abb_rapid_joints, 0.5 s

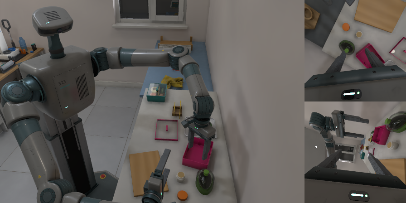R joints 53 19 -48 59 136 -81 2, 657 20 229, -29 96 0, 0 0 -100, 110. L joints 98 27 -108 76 -79 77 119, 719 185 194, 0 0 -100, -95 31 0, 80. Torso joints 821. Base. Camera 1018 -550 989, -50 66 -56, 80 60 -2
T_ROB_R: MoveAbsJ [52.7,18.5,-47.9,58.7,135.8,-80.9,1.9], vmax, fine, tool0;
T_ROB_R: g_MoveTo 110.2;
T_ROB_L: MoveAbsJ [98.1,26.7,-108.4,76.0,-79.3,77.4,119.0], vmax, fine, tool0;
T_ROB_L: g_MoveTo 79.7;
Set_torso [821.2];
Set_base [0.0,0.0,0.0];

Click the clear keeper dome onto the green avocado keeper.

T_ROB_R: MoveAbsJ [52.7,18.6,-47.9,58.8,135.8,-80.9,1.9], vmax, fine, tool0;
T_ROB_L: MoveAbsJ [98.2,26.8,-108.3,76.3,-79.1,77.6,119.1], vmax, fine, tool0;
